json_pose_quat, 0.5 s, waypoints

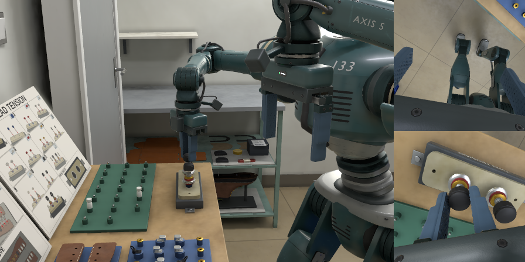R 301 -299 100, 0 0 -100, -17 99 0, 25. L 358 211 300, 0 0 -100, 0 -100 0, 110. Base. Camera 772 729 518, -42 -86 -30, -90 44 -1
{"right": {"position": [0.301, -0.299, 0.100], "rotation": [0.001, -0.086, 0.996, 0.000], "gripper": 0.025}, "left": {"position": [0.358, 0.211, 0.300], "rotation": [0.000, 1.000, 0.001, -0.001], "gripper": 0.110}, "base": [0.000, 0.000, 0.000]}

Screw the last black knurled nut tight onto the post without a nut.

{"right": {"position": [0.302, -0.298, 0.100], "rotation": [0.001, 0.500, 0.866, 0.001], "gripper": 0.018}, "left": {"position": [0.359, 0.211, 0.300]}}
